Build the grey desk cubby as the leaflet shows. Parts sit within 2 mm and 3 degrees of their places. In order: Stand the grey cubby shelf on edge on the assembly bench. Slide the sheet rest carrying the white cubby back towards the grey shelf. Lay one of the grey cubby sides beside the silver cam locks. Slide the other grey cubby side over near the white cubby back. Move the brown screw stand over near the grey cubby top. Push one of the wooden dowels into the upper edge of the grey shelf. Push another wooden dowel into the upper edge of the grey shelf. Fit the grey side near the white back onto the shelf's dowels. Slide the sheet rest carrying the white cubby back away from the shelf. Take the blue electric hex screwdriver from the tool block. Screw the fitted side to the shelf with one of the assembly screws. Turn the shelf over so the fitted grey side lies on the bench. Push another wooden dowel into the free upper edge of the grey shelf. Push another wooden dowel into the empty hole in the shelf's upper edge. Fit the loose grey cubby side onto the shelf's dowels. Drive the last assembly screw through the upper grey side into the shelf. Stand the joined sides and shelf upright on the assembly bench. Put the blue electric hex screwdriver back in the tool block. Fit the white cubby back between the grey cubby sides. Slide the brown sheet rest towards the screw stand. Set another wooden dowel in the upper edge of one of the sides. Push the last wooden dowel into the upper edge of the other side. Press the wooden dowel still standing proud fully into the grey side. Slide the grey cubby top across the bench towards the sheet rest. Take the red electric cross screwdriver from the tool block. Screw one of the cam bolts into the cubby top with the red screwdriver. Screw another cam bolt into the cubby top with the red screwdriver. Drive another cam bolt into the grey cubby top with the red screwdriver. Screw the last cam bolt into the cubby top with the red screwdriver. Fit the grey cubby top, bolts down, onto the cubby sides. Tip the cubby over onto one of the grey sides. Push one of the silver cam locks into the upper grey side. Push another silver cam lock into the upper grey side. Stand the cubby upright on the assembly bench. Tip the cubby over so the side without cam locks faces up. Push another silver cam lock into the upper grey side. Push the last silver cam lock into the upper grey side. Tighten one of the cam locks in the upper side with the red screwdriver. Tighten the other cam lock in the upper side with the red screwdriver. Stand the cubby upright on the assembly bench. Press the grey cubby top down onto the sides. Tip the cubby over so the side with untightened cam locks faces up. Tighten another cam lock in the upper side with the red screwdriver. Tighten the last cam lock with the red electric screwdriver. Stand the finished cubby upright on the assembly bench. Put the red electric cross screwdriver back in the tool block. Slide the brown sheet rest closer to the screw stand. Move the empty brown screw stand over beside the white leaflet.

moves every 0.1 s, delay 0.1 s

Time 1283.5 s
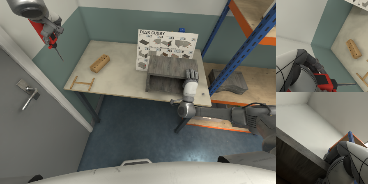C556 R575642381518499598500400499011t515530633i524557635m505558635r489558631e616611293 L408581371447585503488497401035t514476634i525424636m507424635r490424631e377498287 E495556

R501504498t510559463m501484490 Lt516449475
R500506498t510558464m498485492 Lt516449475
R500507498t510558464i494468480 Lt516449475
R500508498t510557464 Lt516449475
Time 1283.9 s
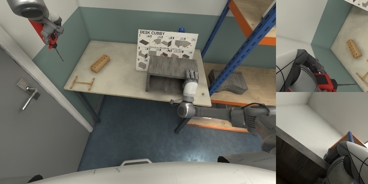C556 R575643381518498598500400498011t515531633i524558635m510559635r489559632e615611293 L408581371447585503488497401035t514476634i525424636m507424635r490425631e377498288 E495556

R500508498t510557465i494466479m495484491 Lt516449475
R500508499t510556465m495483491 Lt516449475
Rt509556465i493466480m495482490 Lt516449475
Rt509556465 Lt516449475
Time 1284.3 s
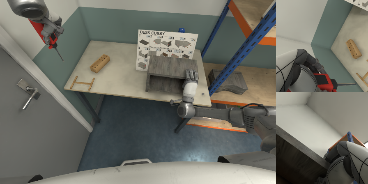C556 R575644382518497598499400498011t516533633i525559636m511560635r489561632e615612294 L408581371447585503489497401035t514476634i525424636m507424635r490425631e378498289 E495556

Rt509555465 Lt516449475
Rt509555465m497481489r499489495 Lt516449475
Rt509555465 L501498500t516449475
Rt509555465r500489495 Lt516449475
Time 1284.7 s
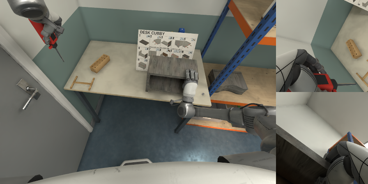C556 R575644382518497598499400497011t516533633i525560636m506561636r489561632e615612294 L408581371447585503488497401035t514476634i525424636m507424635r490425631e378498289 E495556

Rt509555465 Lt516449475
Rt509555465 Lt516449475
R500508499t509555465 Lt516449475
R500510499t509555465 Lt516449475
R500512499t509555465i493465479m501480489 Lt516449475
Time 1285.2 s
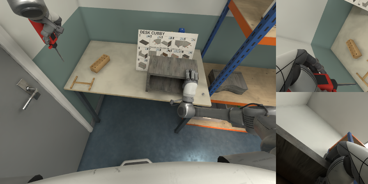C556 R575644382518497598499400497011t516534633i525560636m504561636r489561632e615612294 L408581372447585503488497401035t514476634i525424636m507424635r490425631e378498289 E495556

R500514499t509554465r500489495 Lt516449475
R500514499t509553465 Lt516449475
R500514499t508552465r500488495 Lt516449475
Rt508551466 Lt516449475
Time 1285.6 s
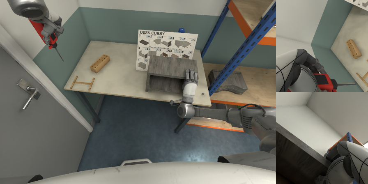C556 R576645382518496598499400496011t516537633i525564637m507564637r489565633e613613294 L408581372447585504489497401035t514476634i525424636m507424635r490425631e378498289 E495556

Rt508550466r500487495 Lt516449475
Rt508550466i492460477 Lt516449475
Rt508550466 Lt516449475
Rt508550466 Lt516449475
Rt508549466 Lt516449475
Rt508549466r499487495 Lt516449475
Rt508549466 Lt516449475
R499512499t508549466 Lt516449475
R499514499t508549466 Lt516449475
